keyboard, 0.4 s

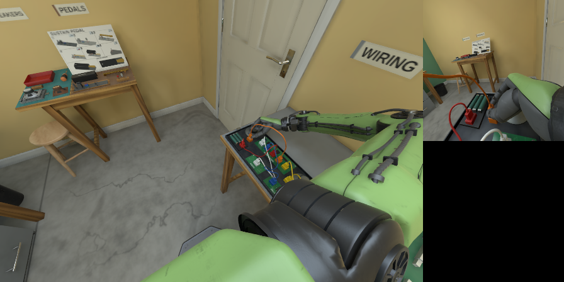R 200 520 455, -67 68 -28, -45 -8 89, 3, tips 16 35 125, 15 61 126, 7 45 62, -10 43 55. Base. Head -29 52. Camera 569, 0 78 62, 100 0 0

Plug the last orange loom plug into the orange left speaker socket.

> d2 f1 s2 x3 thumb 0 9 -4 index 2 -9 -5
